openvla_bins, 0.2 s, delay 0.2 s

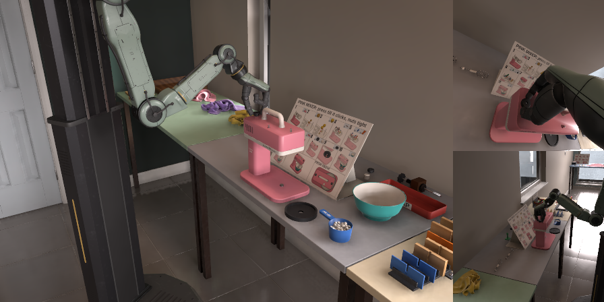R 117 -156 1601, 3 92 38, 98 -10 15, 11, tips 19 35 148, 21 78 149, 8 53 78, -13 49 70. Base. Camera 1549, -3 -92 -39

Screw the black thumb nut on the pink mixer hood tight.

128 128 128 127 77 107 28 128 128 128 128 128 128 128 128 128 128 128 128 128 128 128
